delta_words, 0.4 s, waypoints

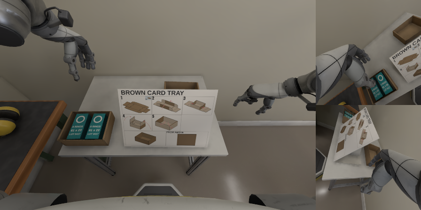R 387 449 330, 0 100 0, -85 -1 52, 50, tips 11 6 134, 16 97 135, 7 47 80, -11 44 71. L -249 272 359, -4 98 -21, -5 -21 -98, 69, tips 12 -9 134, 25 -93 135, 7 -94 135, -11 -94 131. Base. Head 0 52. Camera 648, 0 79 61, 100 0 0

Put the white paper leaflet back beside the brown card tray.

R down 1 away 1 tipaway 0 close 1t500500500i500499500m500500500r500500500 L left 10 tipaway 0 open 1t500500500i500500500m500500500r500500500 B501500500
